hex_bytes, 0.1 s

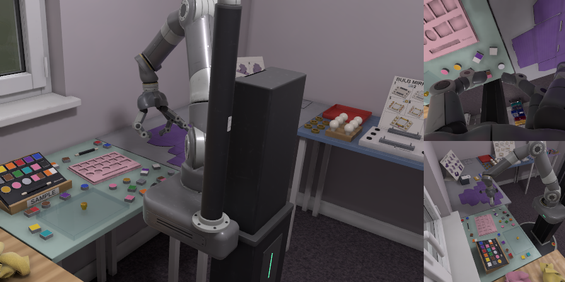R -172 618 1495, 13 98 -13, 88 -6 46, 27, tips 0 -26 158, 30 124 157, 0 24 160, -30 124 157. Base. Camera 756, 3 39 92, 100 -7 0

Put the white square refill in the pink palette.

8067FE830800800800D29800800800800800800800800800800800800800800800
